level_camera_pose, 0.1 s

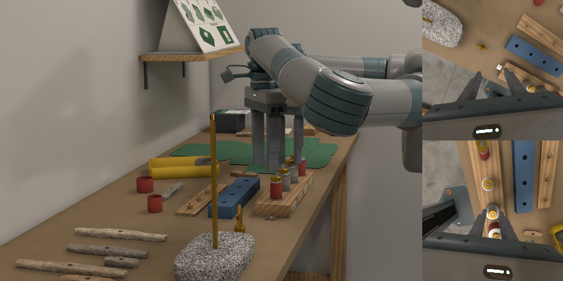R 192 396 1764, 0 100 0, -83 0 56, 35. L 112 347 1517, 0 100 0, -33 0 95, 65. Base. Camera 1290, 0 19 98, 100 2 0
R548599691500600500417500556035 L528587629500600500467500595065 B500500500

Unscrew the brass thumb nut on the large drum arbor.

R548599691500600500467500594035
